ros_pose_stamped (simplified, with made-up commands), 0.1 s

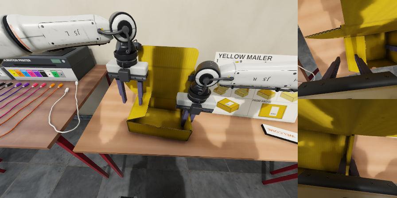R 427 -156 15, 1 0 -100, -14 -99 0, 9. L 462 85 122, 0 1 -100, -14 -99 -1, 60. Base. Camera 153 3 415, 74 3 -67, 4 -100 0
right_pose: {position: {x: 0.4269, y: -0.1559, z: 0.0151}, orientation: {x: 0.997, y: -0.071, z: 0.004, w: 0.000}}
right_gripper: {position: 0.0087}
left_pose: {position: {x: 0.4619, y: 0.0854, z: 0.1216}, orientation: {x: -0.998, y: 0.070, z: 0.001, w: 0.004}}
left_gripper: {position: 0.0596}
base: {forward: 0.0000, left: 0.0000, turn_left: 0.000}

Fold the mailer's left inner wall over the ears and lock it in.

right_pose: {position: {x: 0.4265, y: -0.1547, z: 0.0141}, orientation: {x: 0.998, y: -0.071, z: 0.000, w: 0.000}}
right_gripper: {position: 0.0043}
left_pose: {position: {x: 0.4608, y: 0.0772, z: 0.0981}, orientation: {x: -0.998, y: 0.070, z: 0.001, w: 0.000}}
left_gripper: {position: 0.0600}
